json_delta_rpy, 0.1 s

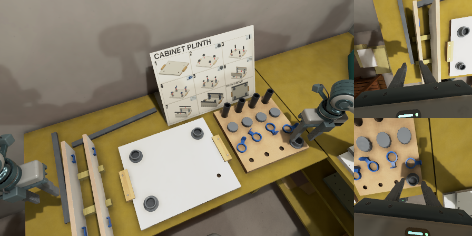R 426 -470 71, 0 0 -100, -34 -94 0, 58. L 532 421 170, 0 0 -100, 0 -100 0, 44. Base. Camera 245 114 817, 50 -19 -84, -37 -93 -1

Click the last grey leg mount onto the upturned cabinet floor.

{"right": {"position": {"x": -0.3, "y": -0.2, "z": -3.7}}}
